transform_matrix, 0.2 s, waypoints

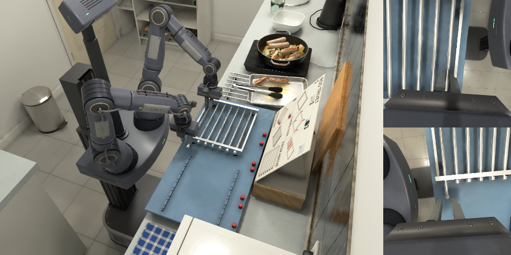R 344 -14 144, 0 11 -99, 100 -1 0, 24. L 347 249 97, 0 -21 -98, -100 1 0, 9. Base. Camera 744 -814 1164, -29 62 -73, 92 38 -5
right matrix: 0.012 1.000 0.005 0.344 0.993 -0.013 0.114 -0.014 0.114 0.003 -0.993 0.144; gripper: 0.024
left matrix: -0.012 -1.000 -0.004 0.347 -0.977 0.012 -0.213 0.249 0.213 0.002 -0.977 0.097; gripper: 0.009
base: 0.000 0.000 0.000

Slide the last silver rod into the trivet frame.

right matrix: 0.009 1.000 0.003 0.345 0.994 -0.009 0.112 -0.024 0.112 0.002 -0.994 0.148
left matrix: -0.004 -1.000 0.003 0.347 -0.978 0.003 -0.210 0.265 0.210 -0.004 -0.978 0.098; gripper: 0.000
base: 0.001 0.000 0.001
